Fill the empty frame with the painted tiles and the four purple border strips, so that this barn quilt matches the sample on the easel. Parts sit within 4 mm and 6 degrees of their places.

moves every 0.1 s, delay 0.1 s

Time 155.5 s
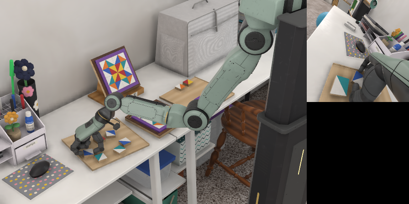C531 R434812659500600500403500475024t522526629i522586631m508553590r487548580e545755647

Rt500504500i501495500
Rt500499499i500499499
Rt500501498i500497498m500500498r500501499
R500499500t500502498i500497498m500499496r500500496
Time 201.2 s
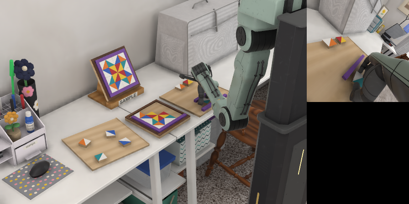C531 R566812766500600500550500586020t522528629i523583630m508552589r487549579e582763656

R500499500t501504499i501496499m500500496r500500496
R500494500t500504499i500495499m500500496r500500497
R500487500m500500496r500500497
R498480499m500500496r500501497
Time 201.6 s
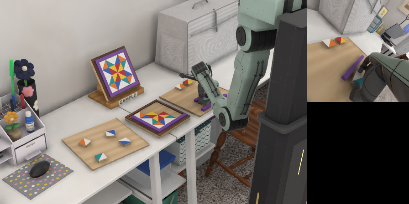C531 R566809766500600500550500586020t523529629i523582631m508552582r487549573e582763656

R494476497
R485478495500501500500t500504498i501495498m500500496r500501497
R475483491499502500500
R463488486499503500500m500501497r500501497
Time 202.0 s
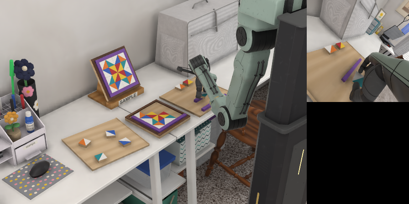C531 R561801764500600500551500586019t523529629i523582631m508552579r487550570e581763657

R453493482500504500500
R447497480500505500500
R445500480499504500500
R445500480499504500500
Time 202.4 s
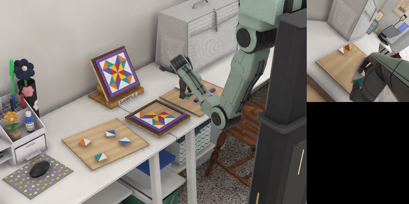C531 R540798756500600501557499582020t523529629i523582631m508553577r487551568e574762658

R445501479499505500500
R444502479499505501500
R444504479500504501500
R447507480499504500500
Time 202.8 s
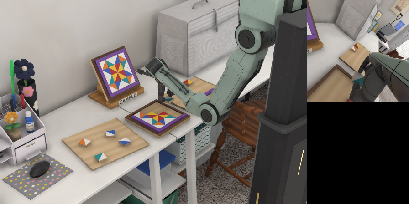C531 R513799745500600501563499578020t523529629i523582631m508553577r487551568e559758661

R451509482499504500500
R460509485500503501500
R470509488500502501500
R482507493499501501500
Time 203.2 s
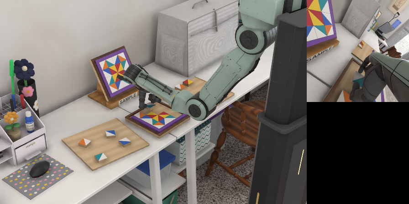C531 R496803738501600501567499574020t523529629i523582631m508553577r487551568e550754663

R492505497
R498502500
hold
R500500500
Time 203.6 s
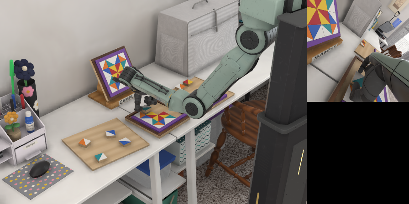C531 R493805737500600500567500574020t523529629i523582631m508553577r487551568e546752663

hold
R500500500
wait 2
R500501500
R499503500
R499504500500499500500
R500505500
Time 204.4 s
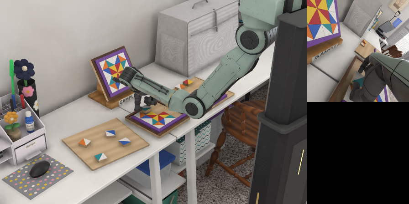C531 R492806737500600500567500574020t523529629i523582631m508553577r487551568e546752663

R501506499
R500505500
R500505500
R500505500
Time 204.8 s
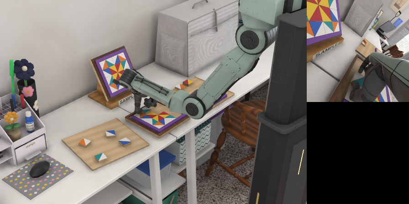C531 R493808737500600500567500575020t523529629i523582631m508553577r487551568e546752663

R500504498
R500502496
hold
Rt499503499m500501499r500501499
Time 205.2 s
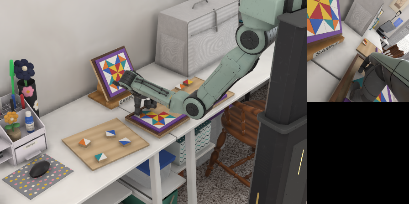C531 R492809736500600500567500575020t523529629i523583631m508553577r487551568e547752663

hold
R500501499
hold
Rt499501500i500498499
Rt500499500i500501500
hold
Rt500498500i500501500
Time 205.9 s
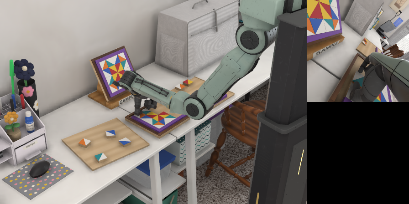C531 R493810736500600500567500575021t523529628i523583631m508554576r487552567e547752663

Ri500501500
Rt500497501i500502500
Rt500495501i500503500
Rt500495501
R500501500t500495501
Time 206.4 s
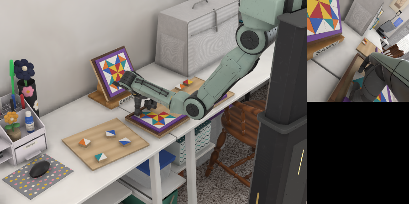C531 R493810736500600500567500575025t523526628i523586631m508554576r487552567e547752663

hold
R500498500
R500494500
R499489499500499500500t500501500i500501500m500499503r500499503
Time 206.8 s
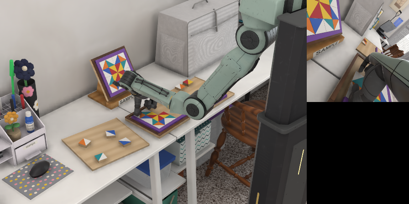C531 R493809736500600500567500575029t523523629i523587631m508554576r487552567e547752663

R497486497500498500500t500502500m500498508r500497507
R491487492500493500500i499500500m500498509r500497508
R483490485500487500500t499501500m500499508r500498508
R474494477500480500500m500500506
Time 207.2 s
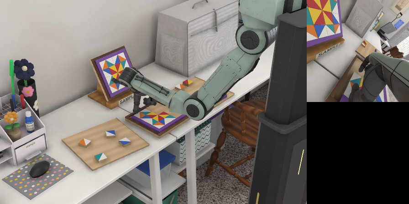C531 R491804734500600500562500578027t523524629i522588631m508552583r487549573e547753661

R467496470500473500500r500500503
R462498466500469500500r500500502
R460499463500468500500m500501501
R458500463500467501500
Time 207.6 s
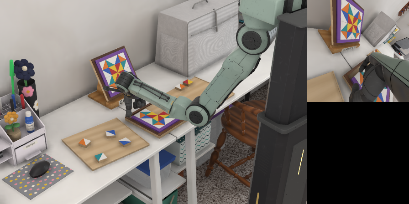C531 R477802721501600500528500596026t522525629i522587631m508552589r487548579e549755654

R458501463500466501500
R458500462500466501500
R457500462499467501500
R458501463499467501500
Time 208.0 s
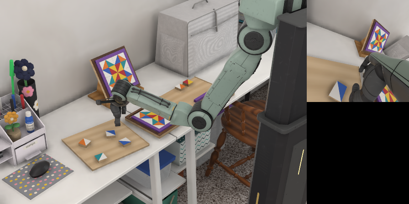C531 R459802704501600501478500597027t522525629i522587631m508553589r487548580e550757648

R458503463499466501500
R459506463499467501500
R460508465499469501500
R466510471499474502500
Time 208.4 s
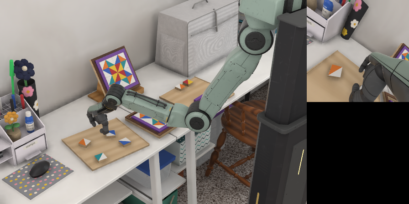C531 R438804686502600501429501570027t522525629i522587631m508553589r487548580e544755646

R474510478499479502500
R484508486499486501500
R492505493499493501500
R497503497
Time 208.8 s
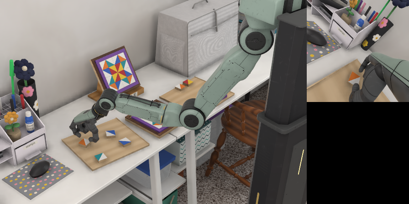C531 R428808677501600500412501548027t522525629i522587631m508553589r487548580e540753646

R499501500
hold
hold
R500500500
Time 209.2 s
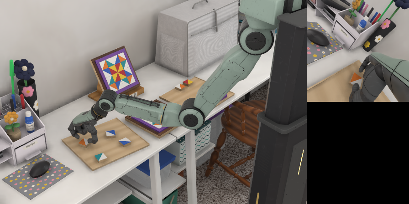C531 R428808676500600500412500547027t522525629i522587631m508553589r487548580e540753646

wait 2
R500504500
R501508501
R501509501
R500508500
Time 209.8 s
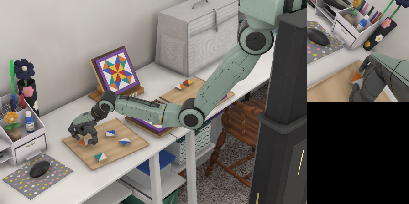C531 R428811677500600500412500547027t522525629i522587631m508553589r487548580e540753646

R500505500
hold
hold
hold
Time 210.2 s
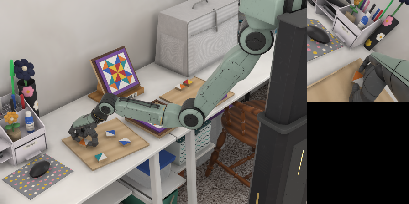C531 R428812677500600500412500547027t522525629i522587631m508553589r487548580e540753646

Rt500504500i500496500
Rt500505500i501495500
Rt500505500i501494500
Ri501494500
Rt500499499i500498499
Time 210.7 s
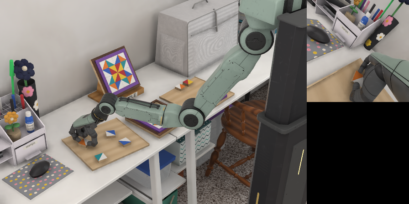C531 R428812677500600500412500547020t522528629i523582631m508553589r487548580e540753646

Rt500502498i500497498m500500497r500501498
R500497500m500499496r500500496
R500491500t501505499i501496499m500500496
R501483500m500500496r500500497
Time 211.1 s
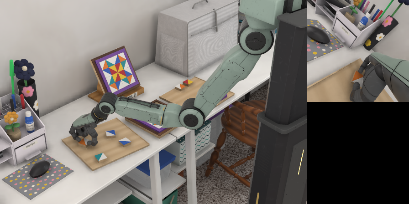C531 R428811677500600500412500547020t522529628i523582630m508552586r487549577e540753646

R504477501m500500496r500500497
R511477505m500500496r500500497
R520480511500501500500i500495498m500500496r500500497
R532486518500503500500m500500496r500501497
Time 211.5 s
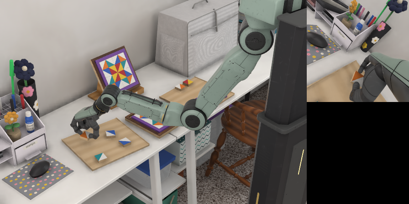C531 R433801679500600500412500548020t523529629i523582631m508553580r487549573e544755647

R544491523500503499500
R551496527500503499500m500501497r500501497
R555499529500504500500
R557500530500504499500
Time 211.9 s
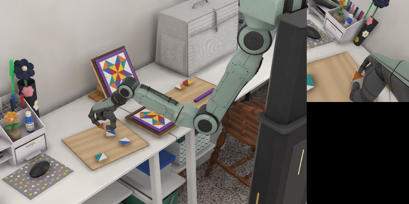C531 R454798690499600500415499552020t523529629i523582631m508554576r487550569e560761647

R558501530500504499500r500502499
R558501530500505499500
R558501530500505499500
R557501531500504499500
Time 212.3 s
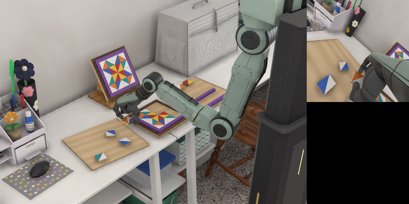C531 R479798704499600500419499558020t523529629i523582631m508554576r487552568e575764644

R557501531500504499500
R558502531500504499500
R558504530500504499500
R557506529500504499500
